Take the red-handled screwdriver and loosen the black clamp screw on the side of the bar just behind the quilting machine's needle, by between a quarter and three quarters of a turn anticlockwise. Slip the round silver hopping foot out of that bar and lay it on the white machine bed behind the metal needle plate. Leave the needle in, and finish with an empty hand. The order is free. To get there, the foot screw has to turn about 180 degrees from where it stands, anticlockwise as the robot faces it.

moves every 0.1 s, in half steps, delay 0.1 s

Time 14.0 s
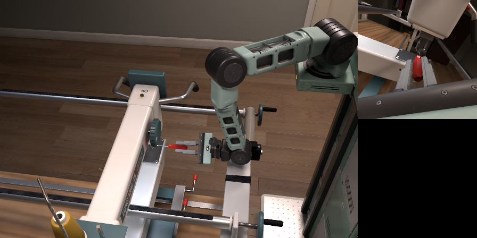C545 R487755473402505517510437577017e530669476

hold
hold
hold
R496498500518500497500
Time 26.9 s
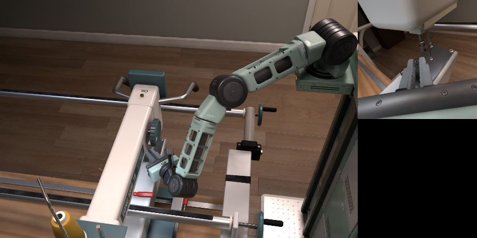C545 R462761472447523582584500555009e532691475

R501498492498492498500
R499496484498482496500
R498496476496472496500
R498496472494466496500
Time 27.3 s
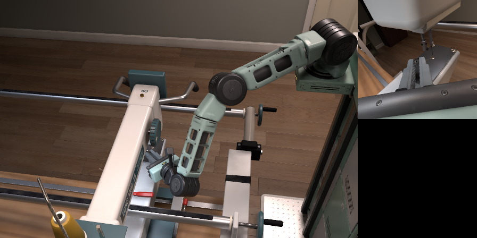C545 R461761469438525574577499564009e530686477

R499496468492464493500
R501496468492464493500
R501498464494462496500
R499498464496462498500
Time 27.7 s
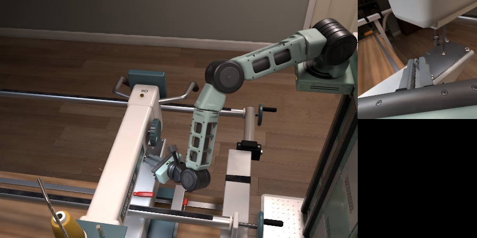C545 R461761463423531556559500581009e528677481

R499500460498462500500e498472502
R499502462500462500500e500478500
R501504462502464500500e500484502
R501502468500470502500e500490500
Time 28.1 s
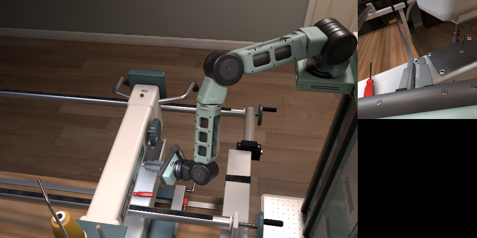C545 R460762455411532532534500594009e528672482

R500502474500476502500
R502508480500480500500
R501510488
R502514496500496500507
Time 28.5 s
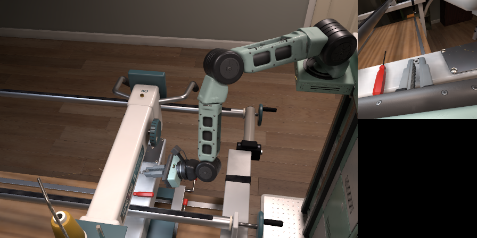C545 R460763450406531517518500598009e528672482

R502510498
hold
hold
R502498500
